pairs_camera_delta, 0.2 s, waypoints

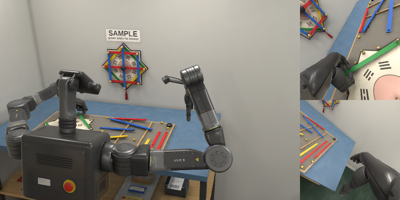R 171 52 1334, 2 92 39, 28 -38 88, 96, tips 15 -12 123, 21 106 124, 4 106 125, -13 107 122, -28 104 102. L -420 94 1919, 2 92 38, -87 20 -45, 2, tips 17 -34 107, 18 -57 108, 6 -44 64, -10 -42 56, -22 -42 51. Base. Camera 853, -3 -92 -39

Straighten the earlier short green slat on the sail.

R: rotation rx=+0.1 ry=+0.0 rz=+0.0 | L: position x=+0 y=+4 z=+2 rotation rx=-1.3 ry=+0.3 rz=-0.6 grip=-2 thumb thumb_x=+0 thumb_y=-6 thumb_z=-4 index index_x=+1 index_y=+6 index_z=-3 middle middle_x=+0 middle_y=+0 middle_z=+0 ring ring_x=+0 ring_y=-1 ring_z=+0 little little_x=+0 little_y=+0 little_z=+0 | base forward=+0 left=+0 turn_left=+0.0
